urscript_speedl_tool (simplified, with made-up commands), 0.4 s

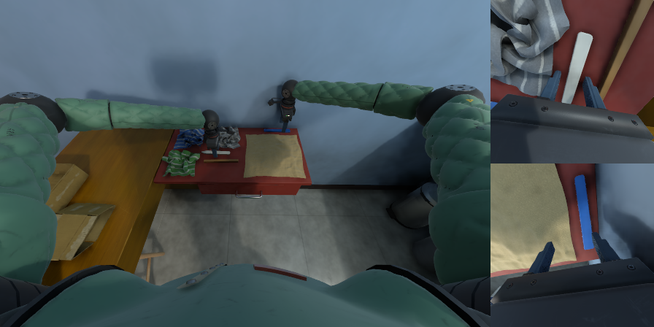R 212 601 738, 0 100 0, 1 0 100, 72. L -158 660 593, 0 100 0, -3 0 -100, 43. Base. Head 0 52. Camera 1433, 0 79 61, 100 0 0

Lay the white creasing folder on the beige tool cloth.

right: speedl(in_tool([0.000, 0.000, 0.000, 0.00, 0.00, 0.00]), a=5)
right: rq_move(88)
left: speedl(in_tool([-0.002, 0.000, 0.002, 0.00, 0.00, 0.00]), a=5)
left: rq_move(227)
set_base([0.000, 0.000, 0.000])
set_head([0.00, 0.00])
